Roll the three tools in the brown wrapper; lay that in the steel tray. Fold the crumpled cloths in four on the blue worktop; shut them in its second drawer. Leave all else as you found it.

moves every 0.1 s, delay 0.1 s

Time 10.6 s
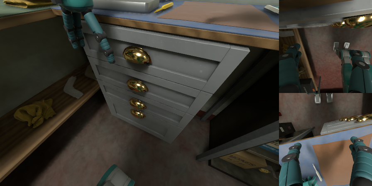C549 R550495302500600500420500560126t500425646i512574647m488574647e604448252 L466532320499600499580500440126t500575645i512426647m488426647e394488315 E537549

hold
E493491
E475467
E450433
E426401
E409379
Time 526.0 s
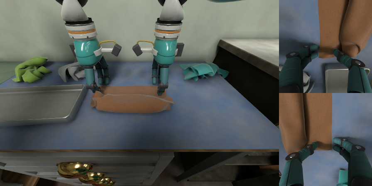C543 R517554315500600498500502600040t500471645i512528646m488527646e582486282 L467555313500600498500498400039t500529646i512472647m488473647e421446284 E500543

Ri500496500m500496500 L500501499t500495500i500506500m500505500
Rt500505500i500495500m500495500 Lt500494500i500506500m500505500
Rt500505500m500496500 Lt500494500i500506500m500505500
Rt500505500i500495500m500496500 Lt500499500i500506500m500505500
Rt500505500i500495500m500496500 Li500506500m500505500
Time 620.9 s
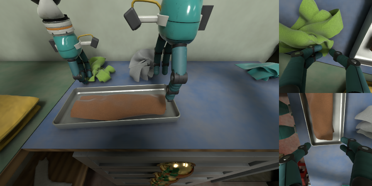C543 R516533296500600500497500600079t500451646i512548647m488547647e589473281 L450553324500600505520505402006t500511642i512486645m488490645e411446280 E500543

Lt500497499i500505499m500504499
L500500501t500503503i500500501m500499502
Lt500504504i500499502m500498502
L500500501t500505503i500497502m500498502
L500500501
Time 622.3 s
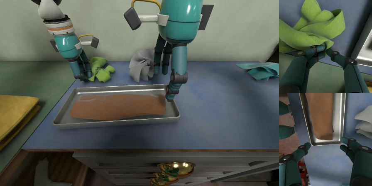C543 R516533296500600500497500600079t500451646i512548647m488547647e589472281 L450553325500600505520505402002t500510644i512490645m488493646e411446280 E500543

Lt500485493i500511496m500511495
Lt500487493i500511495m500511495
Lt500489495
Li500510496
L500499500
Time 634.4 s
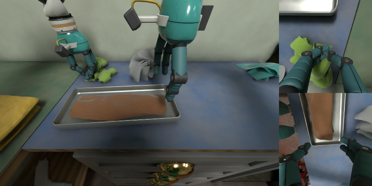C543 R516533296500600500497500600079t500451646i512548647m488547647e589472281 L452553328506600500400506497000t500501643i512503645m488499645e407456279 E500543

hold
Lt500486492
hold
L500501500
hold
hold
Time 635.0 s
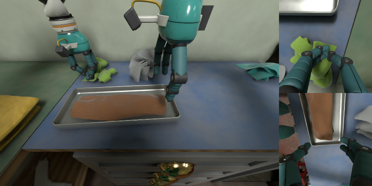C543 R516533296500600500497500600079t500451646i512548647m488547647e589472281 L452553328506600500400506497000t500501643i512503645m488499645e407456279 E500543

hold
hold
L501501500
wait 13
L500498500t500491494i500506496m500507496
L500495500t500511501i500485502m500488501
L500491500t500532503i500462503m500472502
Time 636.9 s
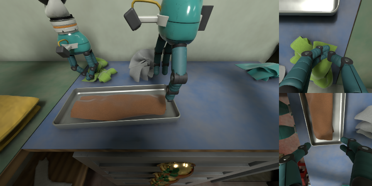C543 R516533296500600500497500600079t500451646i512548647m488547647e589473281 L453553328506600500400506497000t500502643i512502645m488498645e407456279 E500543

L500488500t500538503i500457502m500466502
L500487501t500533502m500470501
L500487502t500517499i500483498m500480499
L501488503500501501500i500493499
L501488504500501502500
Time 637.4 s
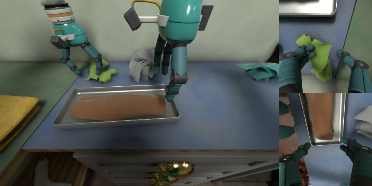C543 R516533296500600500497500600079t500451646i512548647m488547647e589473281 L453546329505600500400505497066t500543646i512459647m488460647e406452279 E500543

L500488505500501502500t500501500
L500489506500501501500
L501489507500501501500
L501488507500501502500e508493503
L501488507500501502500e508492502
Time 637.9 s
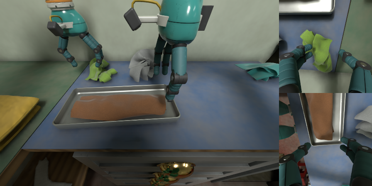C543 R516533296500600500497500600079t500451646i512548647m488547647e589473281 L453541331503600500400503499070t500544645i512457646m488457646e408450279 E500543

L500489506500501502500
L500492505
L500495503
L500497502
L500499501500501500500
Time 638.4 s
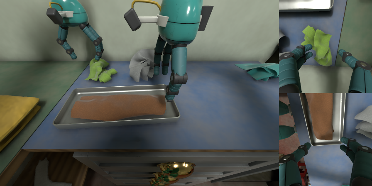C543 R516534296500600500497500600079t500451646i512548647m488547647e589473281 L453536334500600500400500500070t500544645i512457646m488457646e410448280 E500543

L500500500
hold
Lt500497500i500503500m500503500
L501502500500500499500t500494500i500504500m500504500
L501505501500500498500t500497500i500502500m500503500
L502509502500500497500t500494500i500505500m500505500
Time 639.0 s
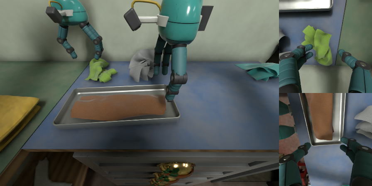C543 R516533296500600500497500600079t500451646i512548647m488547647e589473281 L453536335501600500400501501064t500541645i512460646m488459646e410449280 E500543

L503511502500500495500t500501500i500500501m500500501
L503512502500500494500i500499500m500499500
L502512502500499494500
L502511502500500495500
L502512501500500495500
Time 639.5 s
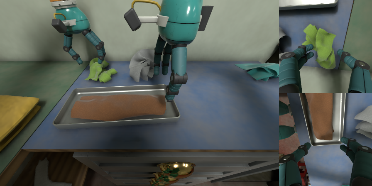C543 R516533296500600500497500600079t500451646i512548647m488547647e589473281 L455541336510600500400510500063t500541645i512460647m488460647e409453280 E500543

L502512501
L501512501
L501512501
L500513500
L500510500e502502502
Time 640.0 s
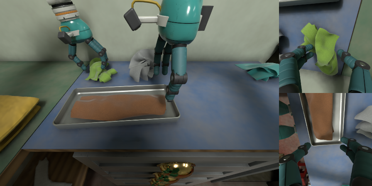C543 R516533296500600500497500600079t500451646i512548647m488547647e589473281 L456548336514599500401514500064t500541645i512460647m488460646e409459280 E500543

L500507500e502500501
hold
hold
hold
hold
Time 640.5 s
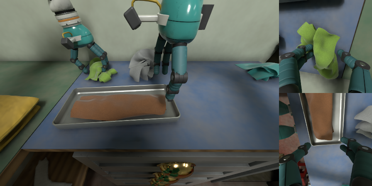C543 R516533296500600500497500600079t500451646i512548647m488547647e589472281 L456550336514599500401514500064t500541645i512460647m488460646e409459281 E500543

Lt500496500i500504500m500504500
L500500500t500495500i500505500m500505500
Lt500495500i500505500m500505500
Lt500495500i500505500m500505500
Lt500495500i500505500m500505500
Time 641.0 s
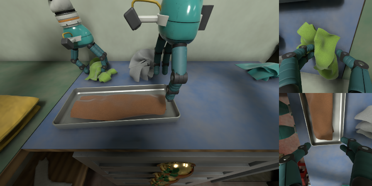C543 R516533296500600500497500600079t500451646i512548647m488547647e589472281 L456551336514599500401514500055t500536645i512464647m488464646e409459281 E500543

Lt500495500i500505500m500505500
Lt500495500i500505500m500505500
Lt500495500i500505500m500505500
Lt500495500i500505500m500505500
Lt500495500i500505500m500505500
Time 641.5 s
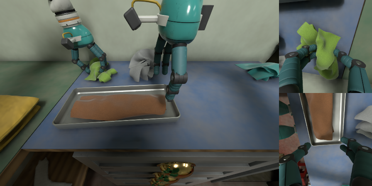C543 R516533296500600500497500600079t500451646i512548647m488547647e589472281 L456551336514599500401514500042t500529646i512471647m488471646e409459281 E500543

Lt500495500i500505500m500505500
Lt500495500i500505500m500505500
Lt500495500i500505500m500505500
Lt500495500i500505500m500505500
Lt500495500i500505500m500505500
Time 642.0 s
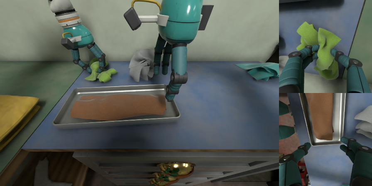C543 R516533296500600500497500600079t500451646i512548647m488547647e589472281 L456551336514599500401514500025t500521646i512478647m488479646e409459281 E500543

Lt500495500i500505500m500505500
Lt500495500i500505500m500505500
Lt500495500i500505500m500505500
Lt500495500i500505500m500505500
Lt500495500i500505500m500505500
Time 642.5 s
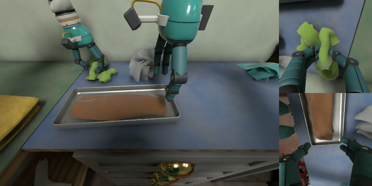C543 R516533296500600500497500600079t500451646i512548647m488547647e589472281 L456551336514599500401514500013t500515646i512485647m488485647e409459281 E500543

Lt500494500i500506500m500505500
Lt500494500i500506500m500505500
Lt500494500i500507500m500506500
Lt500493499i500507499m500506499
Lt500497499i500509499m500508499
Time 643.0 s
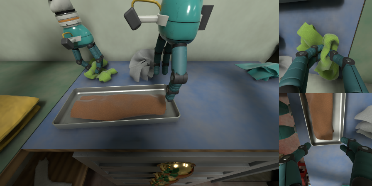C543 R516533296500600500497500600079t500451646i512548647m488547647e589472281 L456551336514599500401514500002t500509647i512490648m488490648e409459281 E500543

Li500507498m500508499
Lt500488495i500510495m500509496
Lt500479490i500515492m500513493
Lt500474486i500519490m500517490
Lm500518491
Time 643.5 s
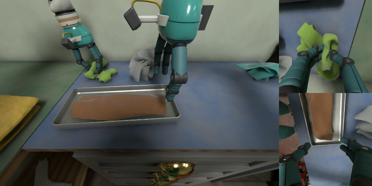C543 R516533296500600500497500600079t500451646i512548647m488547647e589472281 L456551336514599500401514500000t500509647i512491648m488492648e409459281 E500543

hold
hold
L500501500
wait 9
L500501500
hold
hold
hold
hold
hold
hold
hold
L500501500
hold
hold
hold
L501494500500500502500
L501487499500500504500
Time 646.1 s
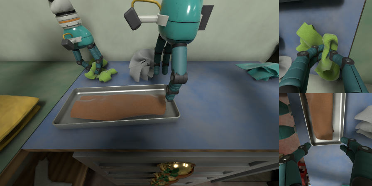C543 R516533296500600500497500600079t500451646i512548647m488547647e589473281 L456551336514599500401514500000t500509647i512491648m488492648e410459281 E500543

L502478499500500506500
L502472498500500507500
L504468498501500507500
L503468498501500506500e506475499
L504469497502500504500e502475496
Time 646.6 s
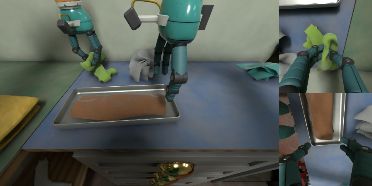C543 R516533296500600500497500600079t500451646i512548647m488547647e589472281 L457537335502600501400502501000t500509647i512491648m488492647e412448281 E500543

L504469497504500502500e497477493
L504468497505500500500e494479491
L504468496504500499500e494480491
L504469496504500500500
L505470496505500500500
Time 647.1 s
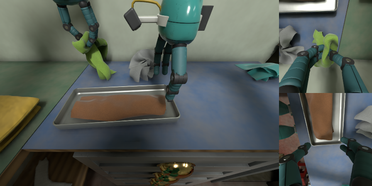C543 R516534296500600500497500600079t500451646i512548647m488547647e589473281 L459521334500600508400500501000t500509647i512491648m488492647e410437276 E500543

L505469496505500500500
L505469496504500500500
L505469496504500500500
L506469495505500500500e498481490
L506469494505500500500e499480490
